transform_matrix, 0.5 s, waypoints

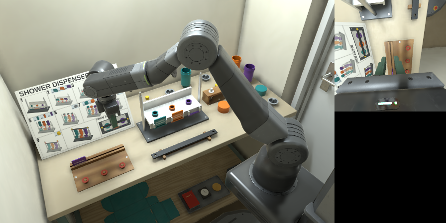R 533 397 171, -1 -1 -100, -99 11 1, 22. Base. Camera -230 614 907, 63 -39 -67, -54 -84 -3
matrix: -0.113 -0.994 -0.007 0.533 -0.994 0.113 -0.007 0.397 0.008 0.006 -1.000 0.171; gripper: 0.022
base: 0.000 0.000 0.000

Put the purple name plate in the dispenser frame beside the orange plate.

matrix: -0.113 -0.994 -0.004 0.552 -0.994 0.113 -0.001 0.559 0.001 0.004 -1.000 0.093
